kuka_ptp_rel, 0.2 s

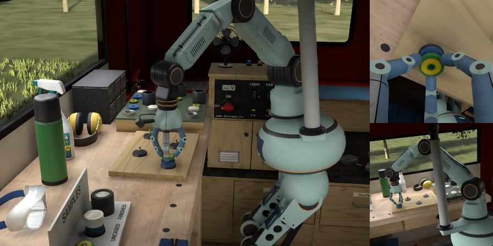R joints -49 38 83 -8 54 141, 370 433 64, 1 0 -100, 3 -100 0, 33, tips 0 -25 146, 21 12 146, -22 12 146. Torso joints 275. Base. Camera 184 1693 609, 10 -94 -33, -99 -11 0

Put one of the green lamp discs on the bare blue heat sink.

PTP_REL {A1 0.04, A2 0.42, A3 0.21, A4 -0.06, A5 -0.63, A6 0.06}
GRIP(18.4)
